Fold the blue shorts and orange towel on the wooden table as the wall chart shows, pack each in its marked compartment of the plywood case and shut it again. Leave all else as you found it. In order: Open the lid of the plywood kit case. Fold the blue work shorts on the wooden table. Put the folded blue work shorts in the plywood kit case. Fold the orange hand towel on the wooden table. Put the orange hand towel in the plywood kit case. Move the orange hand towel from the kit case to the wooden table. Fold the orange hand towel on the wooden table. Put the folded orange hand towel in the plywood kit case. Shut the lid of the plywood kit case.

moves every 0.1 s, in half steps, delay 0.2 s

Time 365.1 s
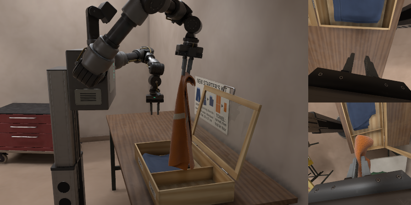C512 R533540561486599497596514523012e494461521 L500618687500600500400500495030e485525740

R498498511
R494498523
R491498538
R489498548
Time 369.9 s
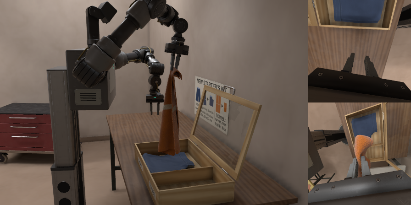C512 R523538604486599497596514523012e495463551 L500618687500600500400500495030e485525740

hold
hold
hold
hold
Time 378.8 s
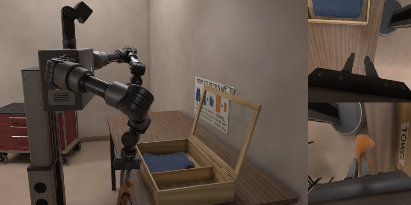C512 R464657533483598496596517523011e482554486 L470618685500600500400500495030e456525739

hold
hold
hold
hold
hold
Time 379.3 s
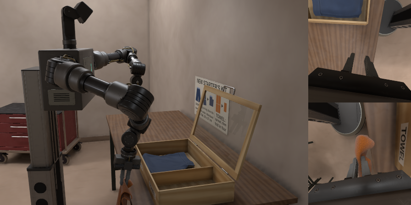C512 R464657533483598496596517523011e482554486 L470618686500600500400500495030e456525739

hold
hold
hold
hold
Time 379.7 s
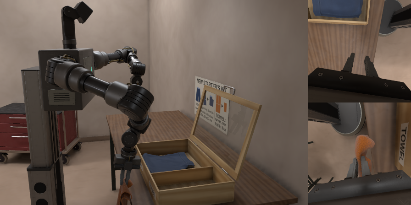C512 R464657533483598496596517523011e482554486 L471618686500600500400500495030e456525739

hold
hold
hold
hold
hold
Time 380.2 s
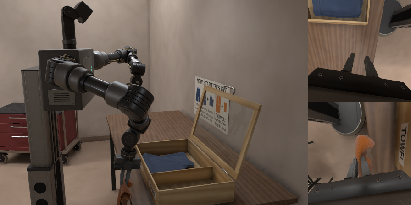C512 R464657533483598496596517523011e482554486 L471618686500600500400500495030e456525739

hold
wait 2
R511496502502500494500
R524494507502500489500
R539490510504500483500
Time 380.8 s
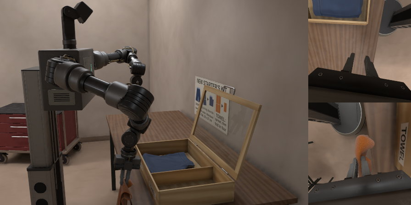C512 R464657533483599496596517523011e482554486 L471618686500600500400500495030e456525739

R548488511506500480500
R553482512508500478500
R553478512506502480500
R546474510503502485500
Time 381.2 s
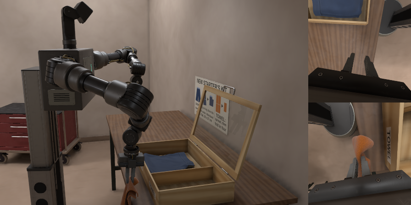C512 R472655535495600499597505523011e482552485 L471618686500600500400500495030e456525739

R544470511502500487500
R544466511501500488500
R544468511502500489500
R544474511502500489500e507476505
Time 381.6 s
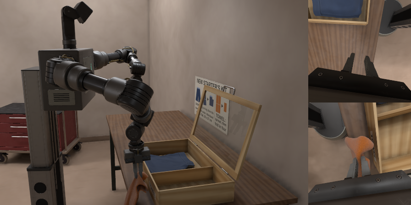C512 R482649537506600502597494523011e482548484 L470618685500600500400500495030e456525739

R546480510502500489500e507480505
R551488511502500489500e505488506
R554494510502500489500e504494505
R554500513504500488500
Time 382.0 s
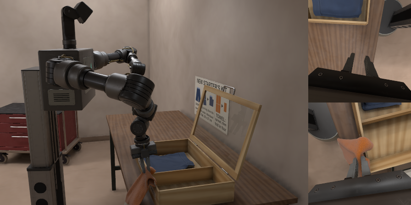C512 R491645540512599503597487523011e484544485 L470618686500600500400500495030e456525739

R554500513504500488500
R553500512504500488500
R554498513504500488500
R554500513502500489500
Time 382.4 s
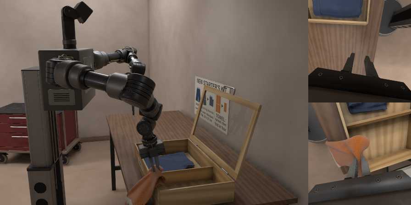C512 R502644542520598505595480522011e484543486 L471618686500600500400500495030e456525739

R554502513501500491500
R553504512501500491500
R553506512501500491500
R553506512503500492500
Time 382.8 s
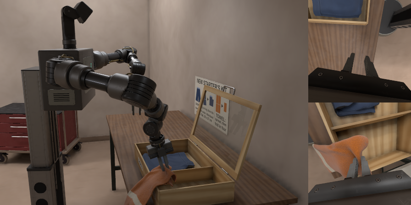C512 R512645545526596506594473522011e485544488 L470618686500600500400500495030e456525739

R553506512503500492500
R553506512503500492500
R553508512501500491500
R553506512500500493500
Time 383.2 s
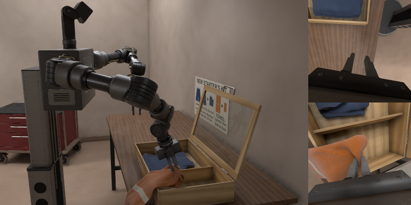C512 R523646547531595508592468522011e487546491 L470618686500600500400500495030e456525739

R551506511502500494500
R544504511502500494500
R530504506502500494495
R517502504501500496495
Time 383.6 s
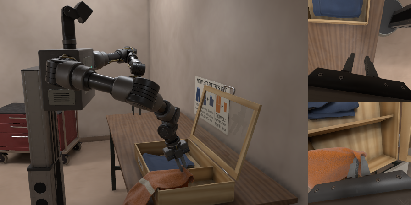C512 R533648550535593509591464522010e488548495 L471618686500600500400500495030e456525739

R504500501501500498495
R500500500500500500500
hold
hold
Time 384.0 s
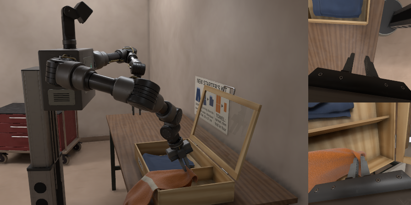C512 R536648550537592509590462521009e489549497 L470618686500600500400500495030e456525739

hold
hold
hold
hold
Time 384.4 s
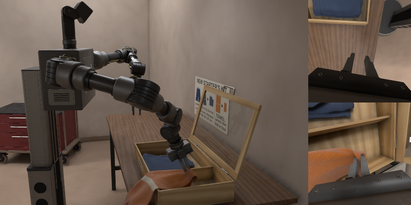C512 R536648550537593509590462522009e489549497 L471618686500600500400500495030e456525739

hold
hold
hold
hold
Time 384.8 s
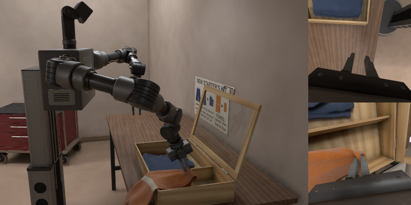C512 R536648550537593509590462522009e489549497 L470618686500600500400500495030e456525739

hold
hold
hold
hold
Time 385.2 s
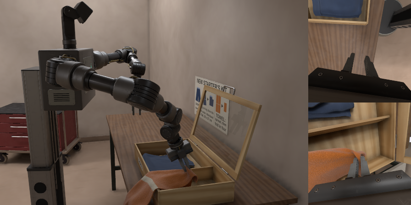C512 R536648550537593509590462522009e489549497 L470618686500600500400500495030e456525739

B502500500
B511500500
B526500500
B540500500
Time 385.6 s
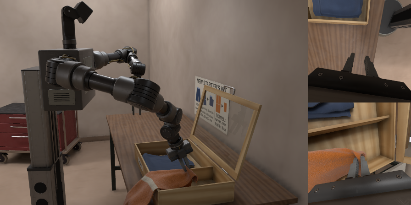C512 R537648550537592509590462522009e491549497 L471618686500600500400500495030e458525739

B548500501
B547500501
B540500500
B526500500
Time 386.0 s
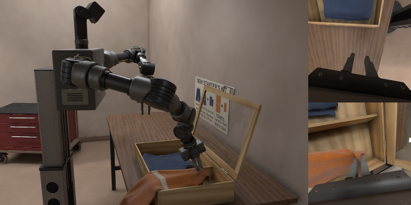C512 R554648551537593509590462522009e504549497 L488618686500600500400500495030e471525740

hold
hold
R486490500
hold
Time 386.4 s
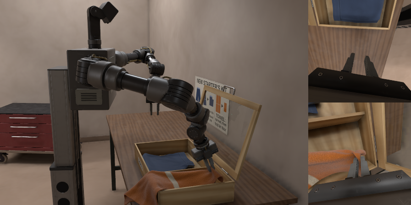C512 R565649552536593509590463522009e516549498 L499618687499600500400499495030e482525740

hold
hold
hold
hold
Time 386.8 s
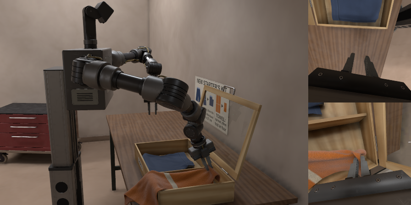C512 R563648552537592509590462522009e516549498 L497618687500600500400500495030e482525740

hold
hold
R505494503
R510488507
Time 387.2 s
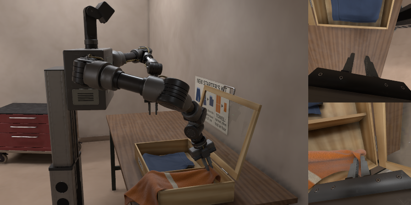C512 R563648552537592509590462522009e516549498 L496618687500600500400500495030e482525740

R512474511
R510466514
R511460515
R511460515
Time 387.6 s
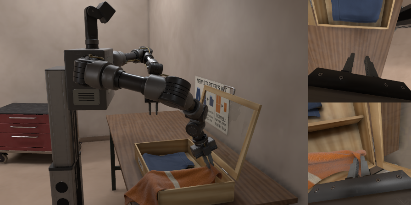C512 R565644553537593509590462522009e517546499 L497618687500600500400500495030e482525740

R514460515
R512462511
R509460508
R505458506
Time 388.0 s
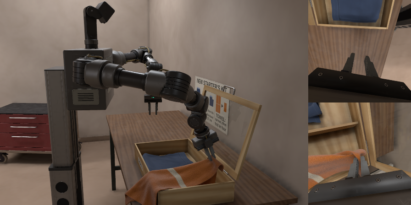C512 R567636556537593509590462522009e518541501 L497618687500600500400500495030e482525740

R504456505
R507456505
R508456503
R507460505
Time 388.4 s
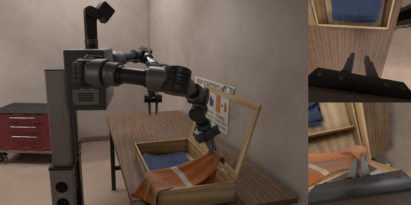C512 R568627557537592509590462522009e518536501 L497618687500600500400500495030e482525740

R503466502
R503474502
R502486501
hold
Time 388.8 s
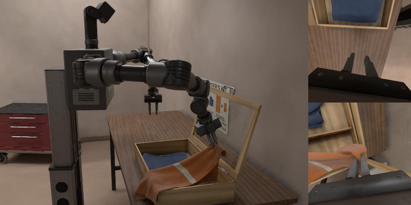C512 R569621558537592509590462522009e518532501 L497618687500600500400500495030e482525740

R500500500
hold
hold
hold
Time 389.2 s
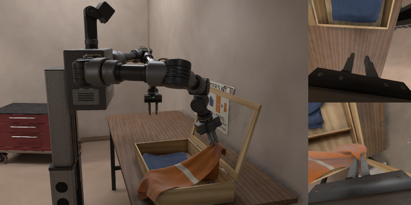C512 R569620558537593509590462522009e519531501 L497618687500600500400500495030e482525740

hold
hold
hold
hold
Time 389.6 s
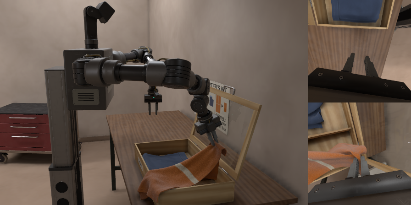C512 R569620558537593509590462522009e519531501 L497618687500600500400500495030e482525740

hold
hold
hold
hold
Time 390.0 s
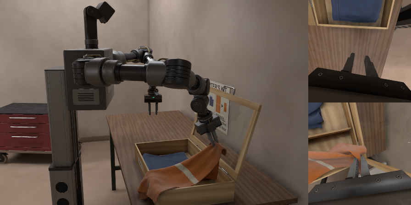C512 R569620558537593509590462522009e519531501 L497618687500600500400500495030e482525740

hold
hold
hold
hold
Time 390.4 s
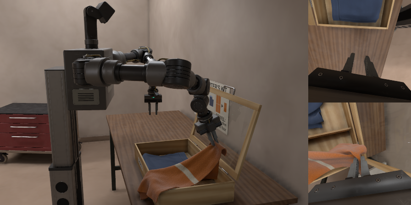C512 R569620558537593509590462522009e519531501 L497618687500600500400500495030e482525740

hold
hold
hold
hold
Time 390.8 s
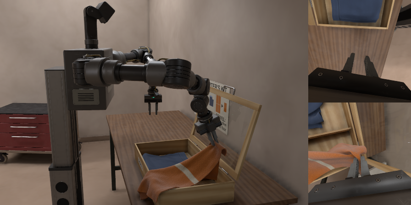C512 R569620558537593509590462522009e519531501 L497618687500600500400500495030e482525740

hold
hold
hold
hold
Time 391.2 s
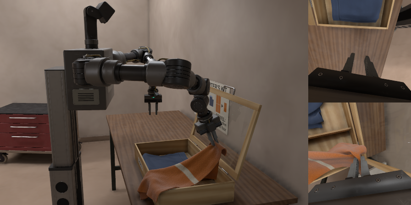C512 R569620558537593509590462522009e519531501 L497618687500600500400500495030e482525740

hold
hold
hold
hold
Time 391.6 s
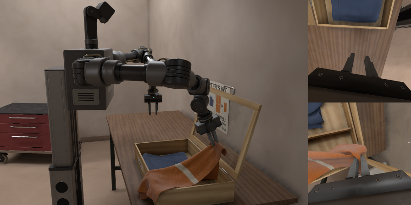C512 R569620558537593509590462522009e519531501 L497618687500600500400500495030e482525740

hold
hold
hold
hold
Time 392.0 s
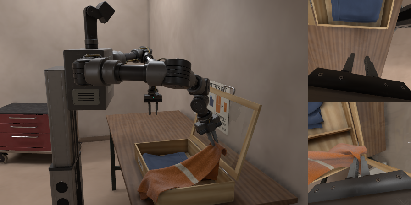C512 R569620558537593509590462522009e519531501 L497618687500600500400500495030e482525740

hold
hold
hold
hold
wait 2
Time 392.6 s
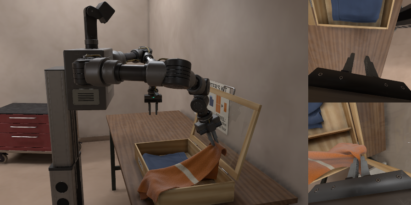C512 R569620558537593509590462522009e519531501 L497618687500600500400500495030e482525740

hold
hold
hold
hold
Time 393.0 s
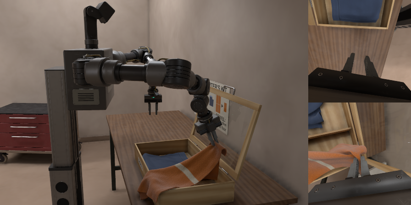C512 R569620558537593509590462522009e519531501 L497618687500600500400500495030e482525740

R494486498499500502500
R486470495498500506500
R477450494497498508500
R471440492496496509500
R468432490496494512500
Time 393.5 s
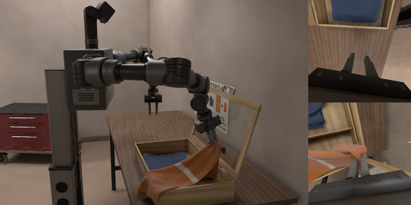C512 R568617558535593509590464522009e518529501 L497618687500600500400500495030e482525740

R468432490495494514500
R468432490495496514500
R468432490496496512500e488442496
R468430490496496512500e484430499
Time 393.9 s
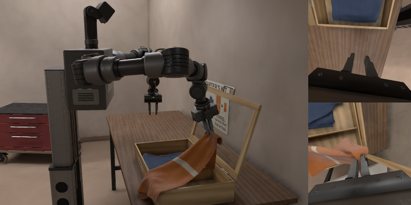C512 R562604556528596508592471526009e517520499 L497618687500600500400500495030e482525740

R468430490496494512500e482426502
R466432489495494514500e478422507
R465432488495494514500e477428506
R464432485495492514500e473432503
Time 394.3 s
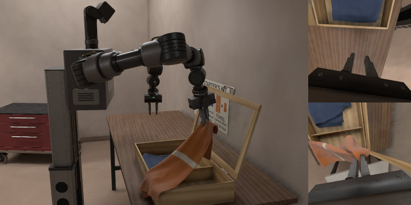C512 R556591554520598506593479530009e514507499 L497618687500600500400500495030e482525740

R463432484495492514500e471432507
R464434482494492515500e471436507
R464432482494492515500e469436510
R464434482495492514500e465436512
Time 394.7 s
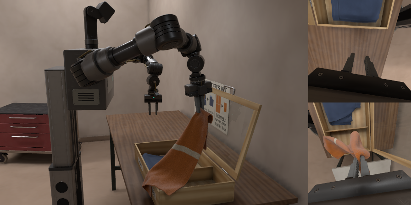C512 R549578551511599503593488535008e509493499 L497618687500600500400500495030e482525740

R463434484494490513500
R463432484494490513500e466444513
R463434484494492513500e463440518
R466434482495492514500e461442522
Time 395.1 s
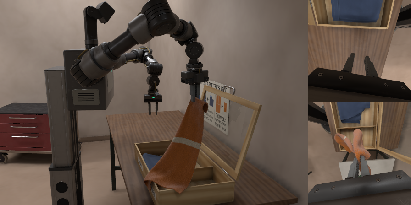C512 R542564547502600500591498541008e502480501 L497618687500600500400500495030e482525740

R466432482494490515500e459442528
R469432481493490514500e457444534
R472430478492490512500e457444538
R475430476492488512500e453444547
